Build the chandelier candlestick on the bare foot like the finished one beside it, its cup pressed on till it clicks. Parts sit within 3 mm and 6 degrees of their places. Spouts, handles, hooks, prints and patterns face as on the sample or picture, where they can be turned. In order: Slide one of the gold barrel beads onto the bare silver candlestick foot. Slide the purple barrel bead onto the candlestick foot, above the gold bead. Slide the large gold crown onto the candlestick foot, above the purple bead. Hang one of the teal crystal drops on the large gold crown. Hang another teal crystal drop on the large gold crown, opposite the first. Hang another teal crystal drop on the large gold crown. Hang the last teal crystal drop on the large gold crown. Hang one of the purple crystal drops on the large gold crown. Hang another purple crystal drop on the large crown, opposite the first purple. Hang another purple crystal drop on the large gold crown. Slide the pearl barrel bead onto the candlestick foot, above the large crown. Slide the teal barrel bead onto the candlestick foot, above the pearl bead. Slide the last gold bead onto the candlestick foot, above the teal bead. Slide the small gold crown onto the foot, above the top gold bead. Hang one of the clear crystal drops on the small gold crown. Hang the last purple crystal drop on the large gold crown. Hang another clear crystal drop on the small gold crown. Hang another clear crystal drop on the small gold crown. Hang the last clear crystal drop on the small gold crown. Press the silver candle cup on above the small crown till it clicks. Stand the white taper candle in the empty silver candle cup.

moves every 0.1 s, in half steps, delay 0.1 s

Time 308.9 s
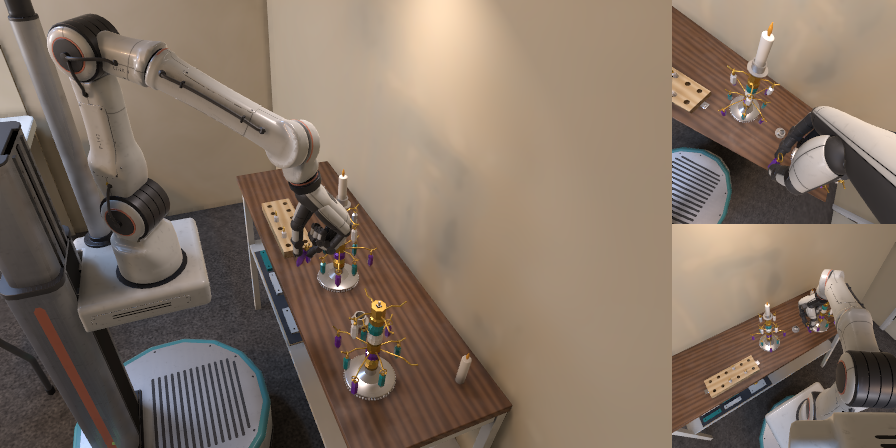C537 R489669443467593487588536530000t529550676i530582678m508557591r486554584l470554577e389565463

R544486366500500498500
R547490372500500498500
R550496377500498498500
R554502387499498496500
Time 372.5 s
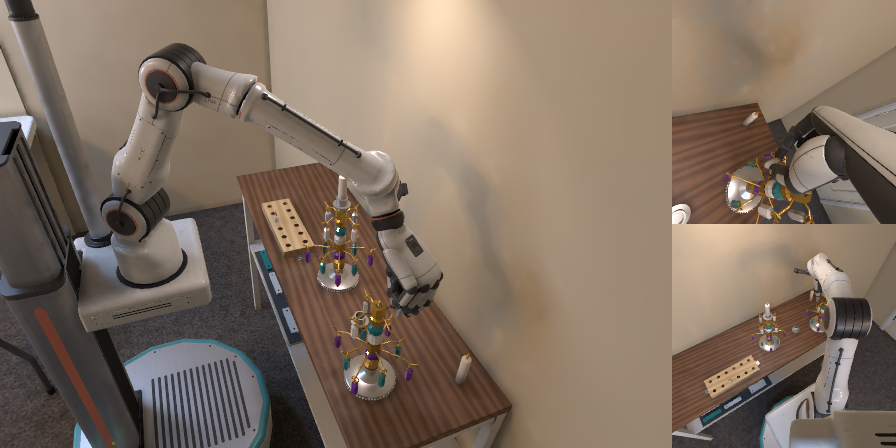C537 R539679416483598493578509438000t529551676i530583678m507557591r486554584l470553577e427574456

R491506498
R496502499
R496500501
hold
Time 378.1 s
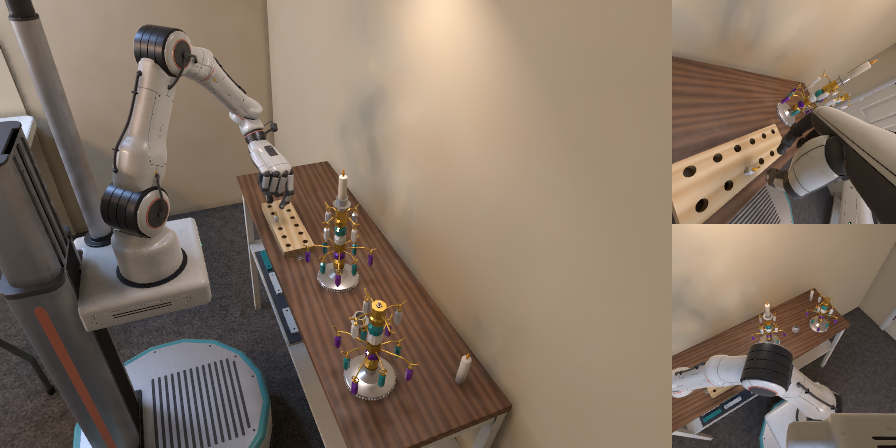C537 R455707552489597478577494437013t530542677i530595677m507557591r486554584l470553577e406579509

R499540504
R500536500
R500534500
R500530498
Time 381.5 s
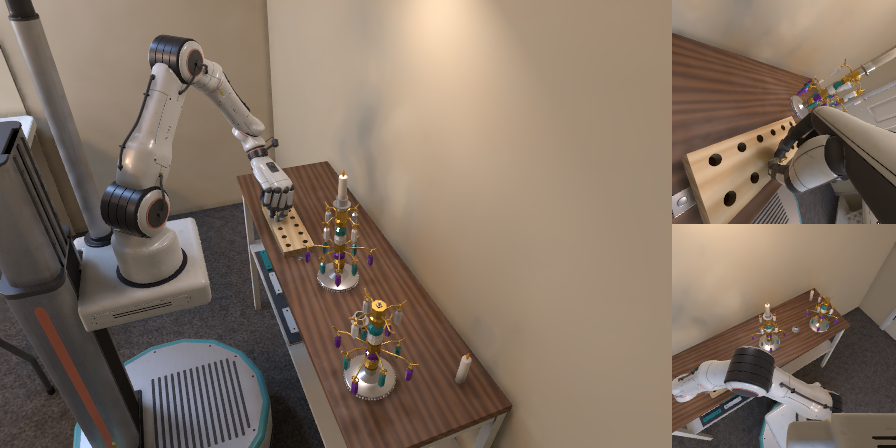C537 R455722555488597479578496437000t529551677i531583678m507557591r486554584l470553577e409586518

R499478496
R500470498
R500466498
R504460489500502500500
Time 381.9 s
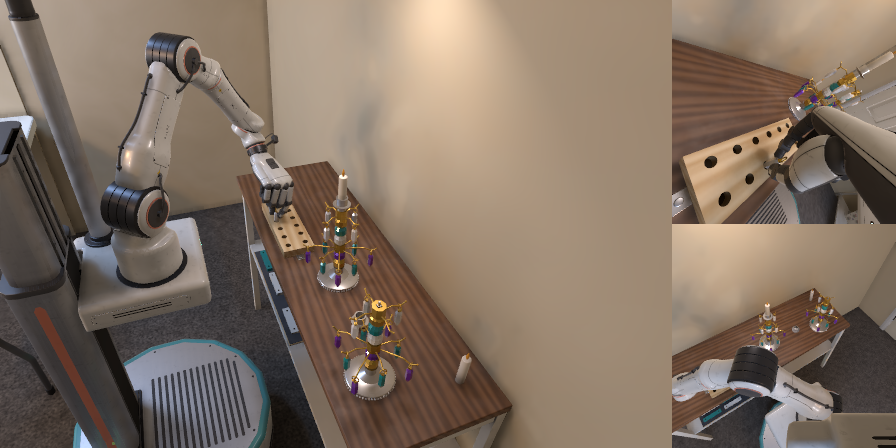C537 R455718555488597479578496437000t529551677i531583678m507557591r486554584l470553577e408584515

R507458476500504500500
R512454459502508502500
R517452445502512502500
R525450432502516502500
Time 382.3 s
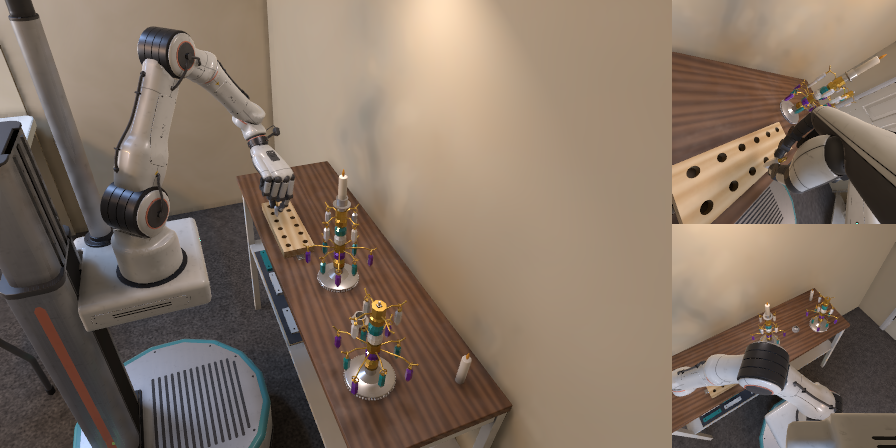C537 R457709550488597481576497435000t529551677i531583678m507557591r486554584l470553577e407579508

R529450423504518501500
R531448412504520499500
R534446407502520500500
R537446401502522502500
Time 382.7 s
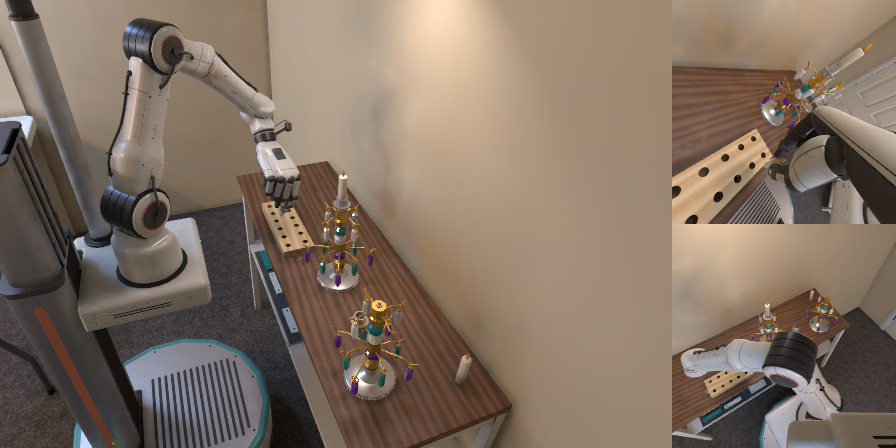C537 R463698534485598486566500425000t529551677i531583678m507557591r486554584l470553577e406572493

R540448396502524502500
R543448391502524500500
R544448389502524498500
R546448388504526497500
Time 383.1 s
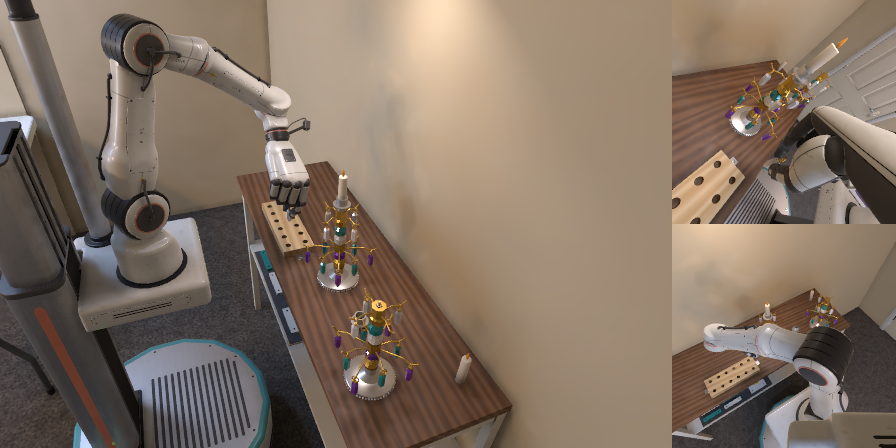C537 R471687513482598493553504415000t529551677i531583678m507557591r486554584l470553577e402567478

R550450388504526497500
R555452389502526498500
R561454387502526498500
R563458389502526498500
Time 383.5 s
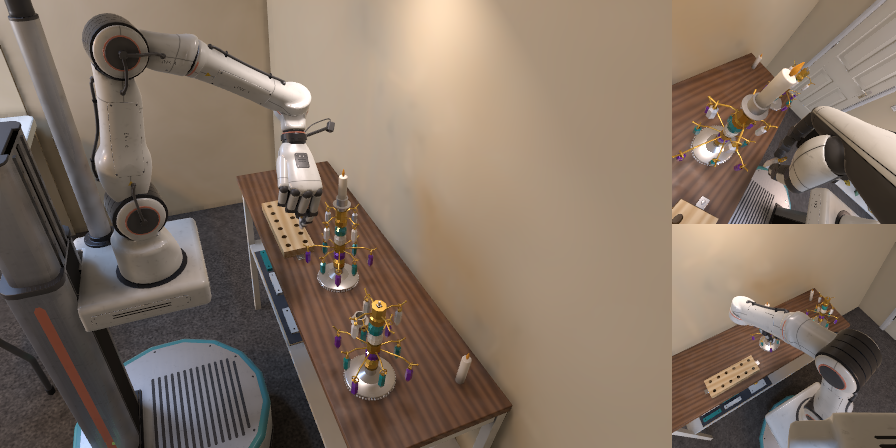C537 R482676489482598502535508407000t529551677i531583678m507557591r486554584l470553577e397565469

R569458388502528498500
R575462389502528498500
R575466391501526496500
R578470392501528496500
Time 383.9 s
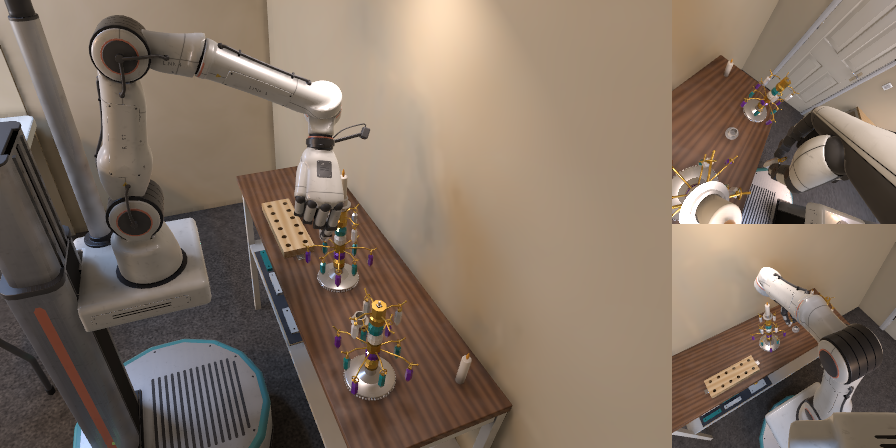C537 R497667465484598509515512402000t529551677i531583678m507557591r486554584l470553577e403566467

R580472394501528496500
R582478391501528496500
R576482394501528496500
R575488397501528496500
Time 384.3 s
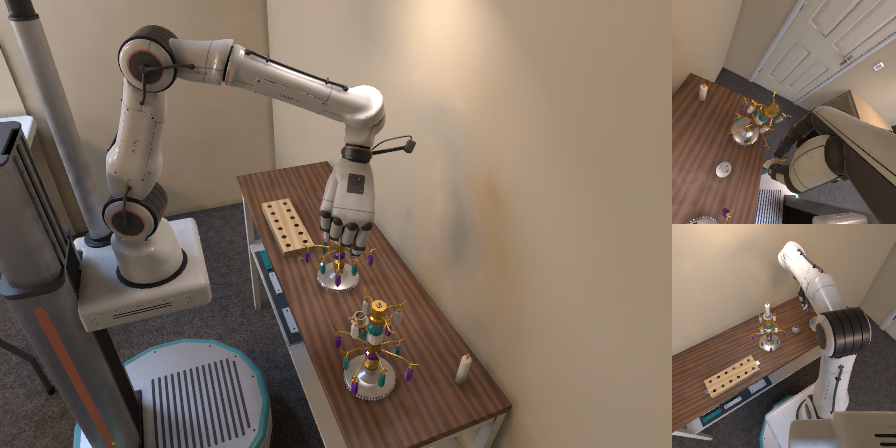C537 R514661442488598515495515401000t529551677i531583678m507557591r486554584l470553577e418570464

R573492397499526494500
R564502403499526494500
R558510406501526496500
R549520412501526496500
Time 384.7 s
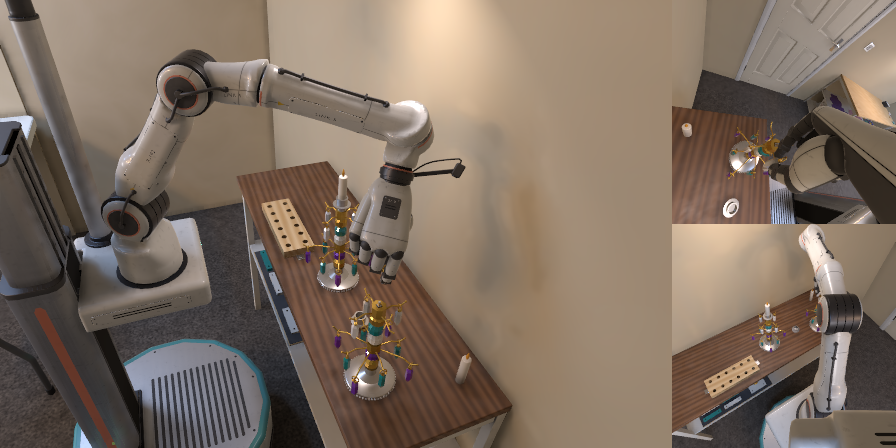C537 R530659421494598519475517405000t529551677i531583678m507557591r486554584l470553577e436579457

R538528419501526496500
R524534430501526496500
R510540439500524498500
R496540452500522498500
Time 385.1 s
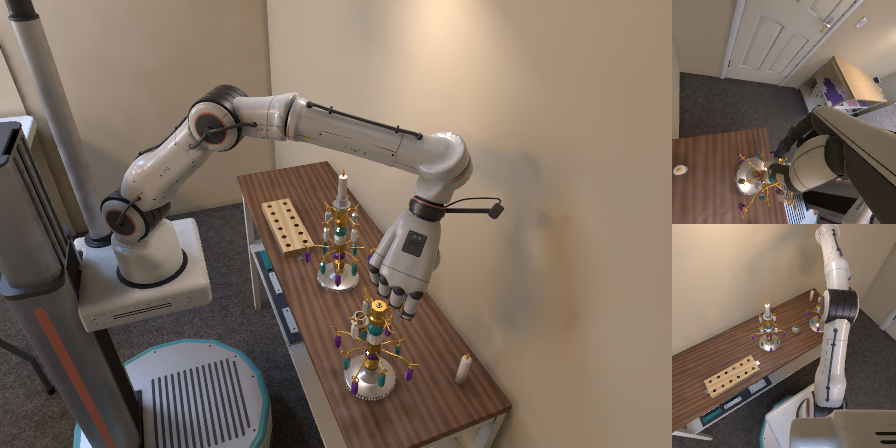C537 R539665403499598521457519412000t529551677i531583678m507557591r486554584l470553577e449591447

R485538466500520498500
R475532479500516498500
R471528490500512498500
R476516495500508500500
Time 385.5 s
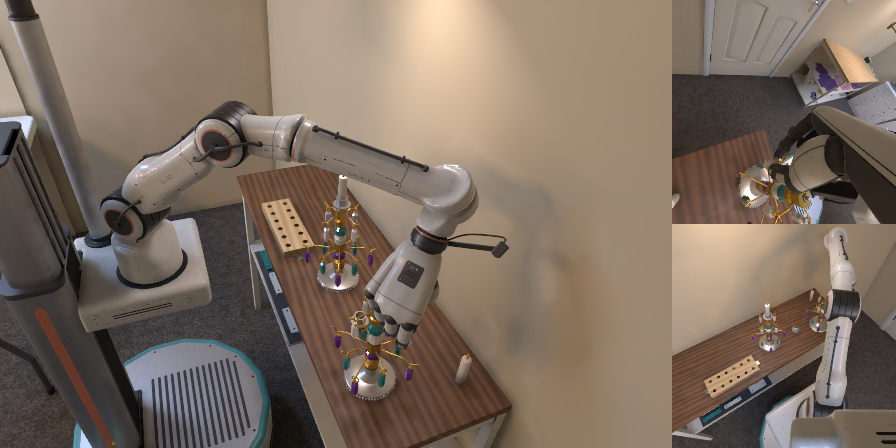C537 R537674394503598522444520419000t529551677i531583678m507557591r486554584l470553577e452595442

R485506499500504500500
R494500501500502500500
hold
hold
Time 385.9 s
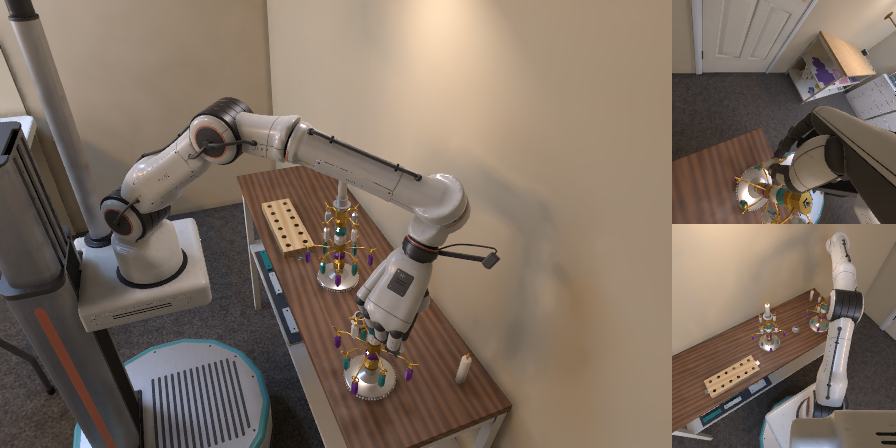C537 R534677393504597522441520422000t529551677i531583678m507557591r486554584l470553577e450593442

hold
hold
R496498503
R495496505
hold
